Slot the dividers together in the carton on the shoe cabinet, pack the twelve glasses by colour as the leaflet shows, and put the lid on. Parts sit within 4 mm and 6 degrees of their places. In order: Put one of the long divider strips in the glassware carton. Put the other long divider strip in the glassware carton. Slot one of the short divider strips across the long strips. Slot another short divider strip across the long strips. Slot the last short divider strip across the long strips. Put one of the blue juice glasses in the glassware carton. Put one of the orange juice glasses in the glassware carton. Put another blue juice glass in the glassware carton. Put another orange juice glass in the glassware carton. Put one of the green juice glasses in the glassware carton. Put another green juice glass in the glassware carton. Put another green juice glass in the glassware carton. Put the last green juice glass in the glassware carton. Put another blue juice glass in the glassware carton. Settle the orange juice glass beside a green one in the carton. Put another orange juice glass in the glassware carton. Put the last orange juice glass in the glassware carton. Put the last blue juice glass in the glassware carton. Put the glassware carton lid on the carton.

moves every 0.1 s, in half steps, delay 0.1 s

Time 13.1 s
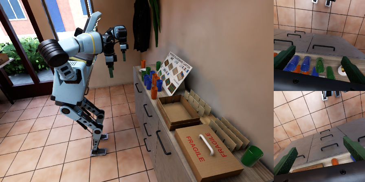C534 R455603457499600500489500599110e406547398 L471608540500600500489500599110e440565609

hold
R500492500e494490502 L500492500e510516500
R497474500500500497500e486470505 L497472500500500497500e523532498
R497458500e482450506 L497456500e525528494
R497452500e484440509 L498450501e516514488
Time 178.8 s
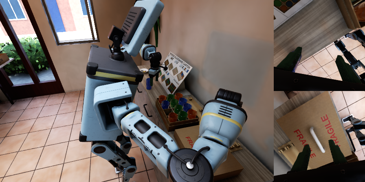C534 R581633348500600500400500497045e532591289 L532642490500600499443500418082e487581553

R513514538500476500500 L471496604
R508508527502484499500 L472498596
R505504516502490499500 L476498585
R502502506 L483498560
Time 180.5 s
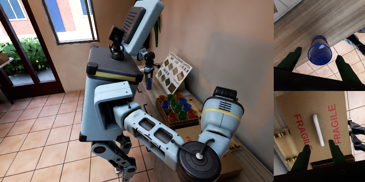C534 R583636355500600500402500482045e537591293 L526654516499600500443499418082e464590561

L500510500
L498508501
L500502500
L500498500
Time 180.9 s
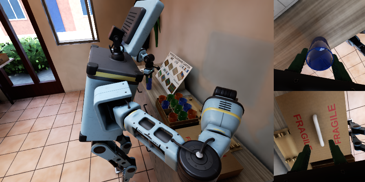C534 R583636355500600500402500482045e537590293 L525656516501600500443500418054e463590561

L500488500
L502472499500500500494
L502444493
L502420486
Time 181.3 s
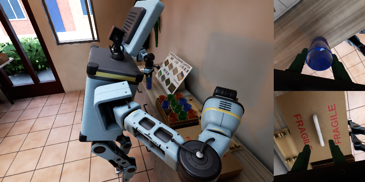C534 R583636355500600500402500482045e537590293 L526652516500600500443500418054e463588561

L506408468
L513410448
L518426424
L522448406e586448468
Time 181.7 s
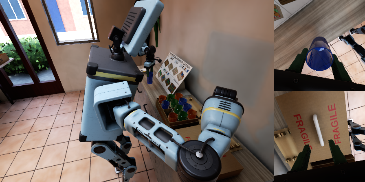C534 R583636355500600500402500482045e537590293 L528633508501600500443501418054e473581559

L525472396
L527484392
L526494391498502501500
L526496391
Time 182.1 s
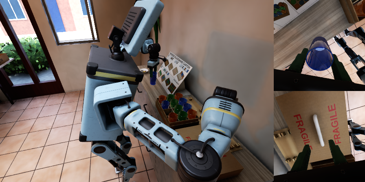C534 R583636355500600500402500482045e537590293 L533627485500600501443501418054e494572548

L526498391e591474424
L527496390e583470418
L527496390
L526498388
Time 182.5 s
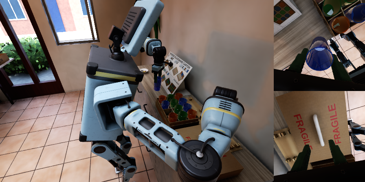C534 R583636355500600500402500482045e537590293 L539627461500600500442500418054e513567530

L526496391
L526496391
L526496391e546488398
L526496391
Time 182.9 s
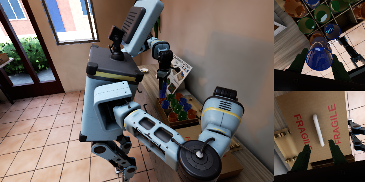C534 R583636355500600500402500482045e537590293 L545626437500600500442500418054e526565508

L526496401
L521498414
L516498438
L510498463
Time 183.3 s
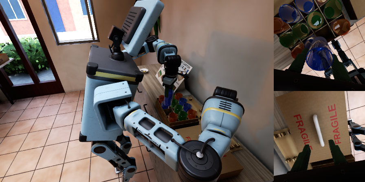C534 R583636355500600500402500482045e537590293 L549626417500600500442500419054e531565490

L506498485
hold
L501500502
hold
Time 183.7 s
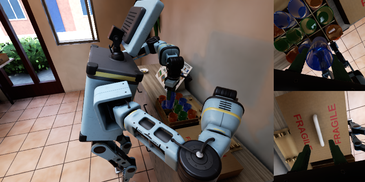C534 R583636355500600500402500482045e537590293 L550626413500600500442500419054e531565488

hold
hold
L500510503500498500500
L501526504
L502546503
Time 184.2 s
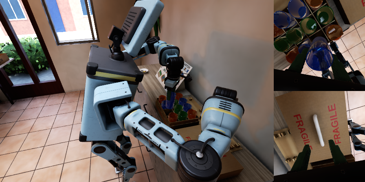C534 R583636355500600500402500482045e537590293 L550627414500600500443500418054e532567488

L501558502
L500560500
L499558498
L500564500
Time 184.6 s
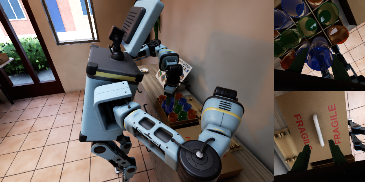C534 R583636355500600500402500482045e537590293 L551640414500600500443500418054e534573488

L500568500
L500556500
L500538500
L500524500
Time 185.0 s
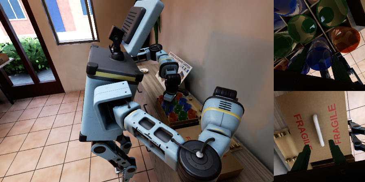C534 R583636355500600500402500482045e537590293 L551653414500600500443500418054e535580487

L500514500
L500504500
L500502500500500500516
hold
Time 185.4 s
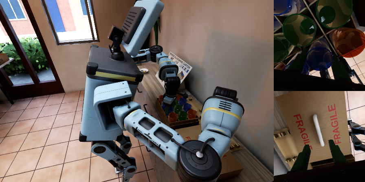C534 R583636355500600500402500482045e537590293 L551655414500600500443500418054e535581487

hold
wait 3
L500498500
L500488500e499488498
L500476500e497480500
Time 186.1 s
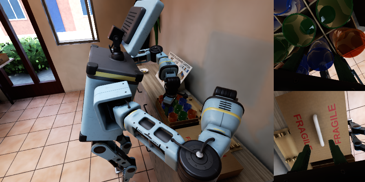C534 R583636355500600500402500482045e537590293 L550655414500600500443500418070e535580487

L500454500
L502432503
L510416510
L522410519
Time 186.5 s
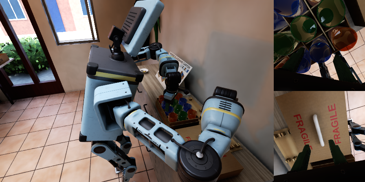C534 R583636355500600500402500482045e537590293 L551643414501600500443500418070e533573489

L538416531
L554430542
L567448552
L572466559
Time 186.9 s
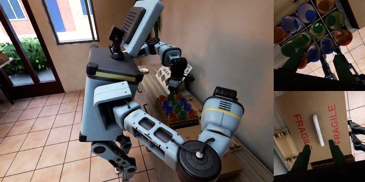C534 R583636355500600500402500482045e537590293 L561626422500600500443500418070e531567494

L568482557
L559492548
L544498535
L527498520
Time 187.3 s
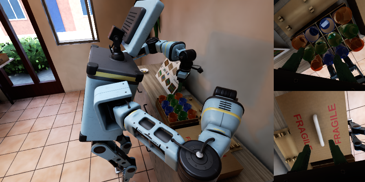C534 R583636355500600500402500482045e537590293 L574623433500600500443500418070e531569497

L512500509
hold
hold
hold
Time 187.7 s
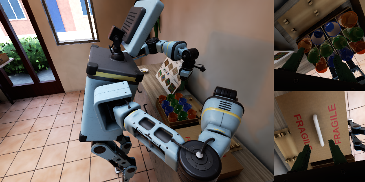C534 R583636355500600500402500482045e537590293 L576623435500600500443500418070e531569497

R499510496 L500498503500496500460
R500524490500498500500 L498498507497490500460
R499546486500494500500 L494500515497482500460
R499564486498494501500 L492500519496476501461
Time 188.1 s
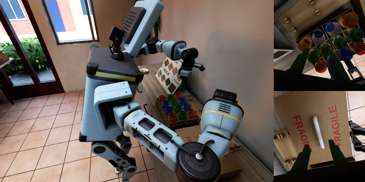C534 R583641353500600500402500480045e535592292 L576623437500600499449499414037e530569500

R499572488499496498500 L490500523496470501500e485490534
R499568496499498498500 L489500528494466499500
R499552498 L487500530493464500500
R500534500500500500460 L487500530494464502500
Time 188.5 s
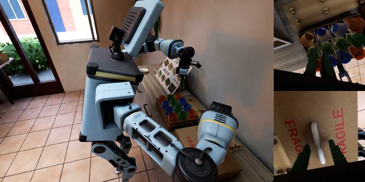C534 R583655352500600500402500479045e535596291 L573623442501600495471495404012e527568507

R500518500500500500460 L489500528494462502500
R500508500500500500462 L489500528494464502500
L487500530494464502500
L487500530492464503500
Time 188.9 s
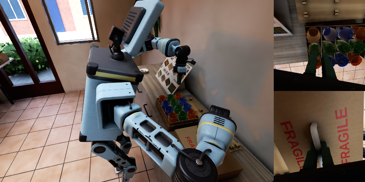C534 R583657352500600500402500479011e535597291 L571623449502600491499491400012e523567515

L489500528494464505500
R500498500 L489500528494464505500
R500488500 L488500527494464505500
R500474500 L487500530494464505500
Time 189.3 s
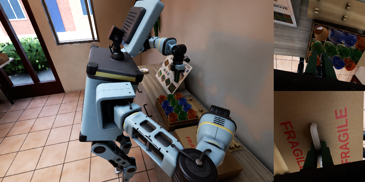C534 R583657351500600500402500479011e535597291 L568623455502599486527486405012e519567523

R501450502 L487498530494464505500
R501428502 L487500530494464505500
R500410503 L489500528494466505500e474496529
R498402507 L488500527494466505500e475494526
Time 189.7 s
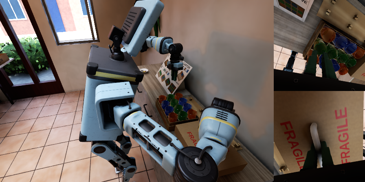C534 R583642352500600500402500479011e535593291 L565623461503598482552483416012e513567530

R495410526 L488498527492464506500
R490428550501500502500e530474527 L487502530493464508500
R483458578501502502500e540474540 L488500531493464508500
R479486596 L487500530493464508500
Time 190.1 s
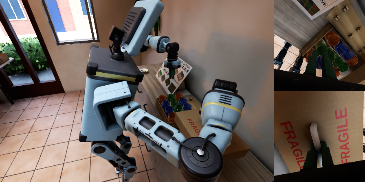C534 R581627362500600500402500479011e541587297 L562623467504597478573482434012e508567536

R477498602 L489498528493466508500
R475504604500502500500 L487502530492466509500
R475502604e549492568 L487500530492466509500
R475502604e546488575 L487500530493466510500
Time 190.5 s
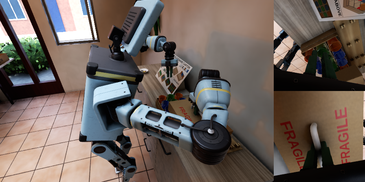C534 R575627384500600499402500480011e552586311 L560623474505596473589483457012e501568542

R475502604e543490580 L489498528493466510500
R475504604501502502500e538492584 L489498528492464509500
R477504602 L489500528493466510500
R476504601502502499500 L487500530493466510500
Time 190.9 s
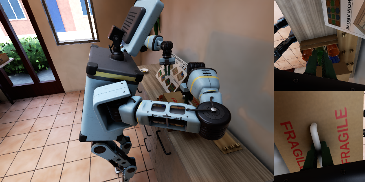C534 R570628406499600499402499481011e561584330 L557622480505595469598489482012e495569546

R478504591 L487500530493466510500
R482502579 L488500527493466510500
R486500555 L491500524493470510500
R492500533 L491500522494476509500
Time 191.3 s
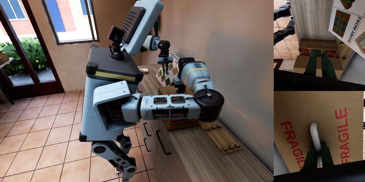C534 R565629423500600500402500482011e564584346 L555622486507593465600496508012e489571550

R498500514 L492500516496482508500
R500500503 L494500509496488505500
hold
L500500500500498500500
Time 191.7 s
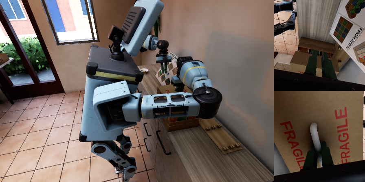C534 R565629425500600500402500482011e564584347 L554622488506593463598500517012e486572552

hold
hold
R494510499e500498500
R490522497498498501500e500504497
R493536498e502514499
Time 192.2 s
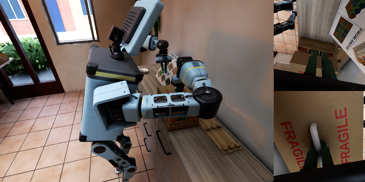C534 R564630425500600500402500482011e564584347 L554622488507593463598500518012e486572552

R497542500500498500500
R500540500
R500530500
R500526500
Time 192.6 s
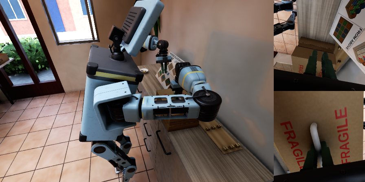C534 R564638424500600500402500481011e565588347 L554622488507593463598500518012e486572552

R499526498
R499524498
R500520500
R500516500
